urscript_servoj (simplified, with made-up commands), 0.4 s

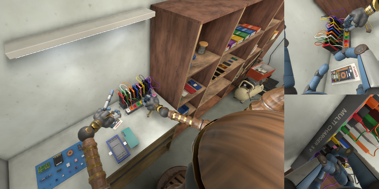R joints 11 4 -31 73 -71 -21 82, 793 -114 69, 95 -4 -32, 32 -6 95, 0, tips 0 33 117, 9 3 176, 0 -8 151, -10 3 177. L joints 82 33 -88 96 86 -54 29, 719 222 259, 52 -75 -42, -82 -57 0, 30, tips 0 25 163, 146 0 157, 0 -25 162, -144 0 160. Torso joints 642. Base. Camera 138 368 1020, 55 -38 -74, -59 -81 -3
right: servoj([0.1946, 0.0762, -0.5424, 1.2712, -1.2478, -0.3715, 1.4397])
right: rq_move(255)
right: set_thumb([0.000, 0.033, 0.117])
right: set_index([0.009, 0.003, 0.176])
right: set_middle([0.000, -0.008, 0.151])
right: set_ring([-0.010, 0.003, 0.177])
left: servoj([1.4247, 0.5797, -1.5300, 1.6804, 1.5076, -0.9414, 0.5119])
left: rq_move(216)
left: set_thumb([0.000, 0.025, 0.163])
left: set_index([0.146, 0.000, 0.157])
left: set_middle([0.000, -0.025, 0.162])
left: set_ring([-0.144, 0.000, 0.160])
set_torso([0.642])
set_base([0.000, 0.000, 0.0000])

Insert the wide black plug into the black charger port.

right: servoj([0.1885, 0.0855, -0.5430, 1.2361, -1.3035, -0.3688, 1.5076])
right: set_thumb([0.000, 0.035, 0.122])
right: set_index([-0.009, 0.001, 0.164])
right: set_middle([0.000, -0.021, 0.139])
right: set_ring([0.011, 0.001, 0.163])
left: servoj([1.4214, 0.5805, -1.5282, 1.6778, 1.5084, -0.9407, 0.5116])
left: rq_move(217)
left: set_middle([0.001, -0.025, 0.162])
left: set_ring([-0.147, 0.000, 0.156])
set_base([0.000, 0.000, 0.0001])
